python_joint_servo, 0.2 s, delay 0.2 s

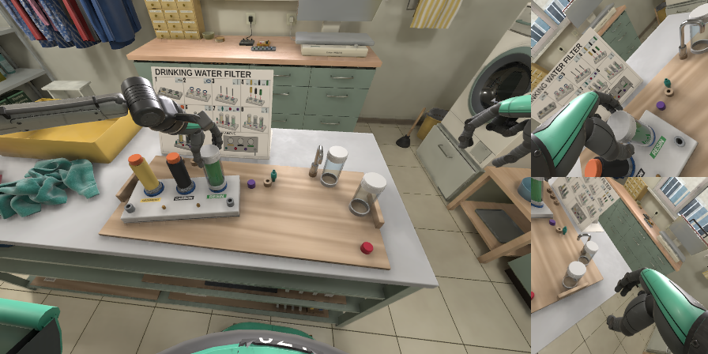R joints 85 89 -71 106 102 -63 -14, 458 -376 1131, 2 1 -100, 86 50 2, 44, tips 15 17 124, 24 76 125, 7 76 126, -10 40 66, -21 39 60. L joints 102 68 -106 117 64 -53 46, 494 216 1032, 1 -1 -100, -97 23 -1, 64, tips 14 -7 125, 24 -86 125, 6 -86 125, -10 -40 66, -21 -39 59. Torso joints 335. Base. Head 7 45. Camera 99 10 1391, 67 9 -74, 12 -99 -1
right.servo_j([1.477, 1.556, -1.244, 1.859, 1.773, -1.103, -0.246])
right.gripper.move(0.044)
right.move_thumb(0.015, 0.017, 0.124)
right.move_index(0.024, 0.076, 0.125)
right.move_middle(0.007, 0.076, 0.126)
right.move_ring(-0.010, 0.040, 0.066)
right.move_little(-0.021, 0.039, 0.060)
left.servo_j([1.786, 1.181, -1.858, 2.041, 1.120, -0.918, 0.802])
left.gripper.move(0.064)
left.move_thumb(0.014, -0.007, 0.125)
left.move_index(0.024, -0.086, 0.125)
left.move_middle(0.006, -0.086, 0.125)
left.move_ring(-0.010, -0.040, 0.066)
left.move_little(-0.021, -0.039, 0.059)
torso.move(0.335)
base.move(0.000, 0.000, 0.000)
head.move(0.125, 0.784)

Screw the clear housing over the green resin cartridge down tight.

right.servo_j([1.478, 1.556, -1.243, 1.858, 1.774, -1.104, -0.246])
right.gripper.move(0.045)
right.move_thumb(0.015, 0.016, 0.124)
right.move_middle(0.006, 0.076, 0.126)
right.move_little(-0.022, 0.039, 0.060)
left.servo_j([1.748, 0.954, -1.814, 2.023, 0.929, -1.473, 1.708])
left.move_thumb(0.015, -0.007, 0.125)
left.move_index(0.023, -0.086, 0.125)
left.move_middle(0.006, -0.086, 0.126)
left.move_little(-0.021, -0.040, 0.059)
